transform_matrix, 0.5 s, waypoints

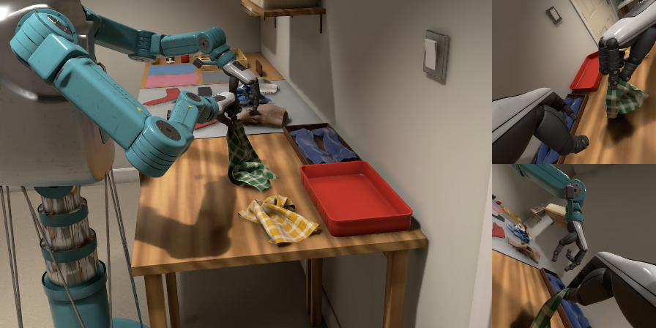R 480 38 157, 45 41 -79, 58 53 61, 0, tips 15 39 125, 16 52 126, 6 45 63. L 535 139 167, 5 -5 -100, -77 63 -7, 21, tips 15 -22 124, 15 -72 125, 6 -44 74. Base. Camera 228 -1392 603, 18 91 -37, 98 -20 -3
right matrix: -0.674 0.584 0.452 0.480 0.739 0.532 0.414 0.038 0.001 0.613 -0.790 0.157; gripper: 0.000; thumb: 0.015 0.039 0.125; index: 0.016 0.052 0.126; middle: 0.006 0.045 0.063
left matrix: -0.637 -0.769 0.053 0.535 -0.771 0.635 -0.047 0.139 0.002 -0.071 -0.997 0.167; gripper: 0.021; thumb: 0.015 -0.022 0.124; index: 0.015 -0.072 0.125; middle: 0.006 -0.044 0.074
base: 0.000 0.000 0.000

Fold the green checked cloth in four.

right matrix: -0.636 0.610 0.472 0.485 0.772 0.501 0.391 0.016 0.002 0.613 -0.790 0.217; thumb: 0.016 0.054 0.120; index: 0.018 0.039 0.121
left matrix: -0.624 -0.770 0.129 0.517 -0.781 0.615 -0.106 0.162 0.002 -0.167 -0.986 0.171
base: 0.000 0.001 0.000
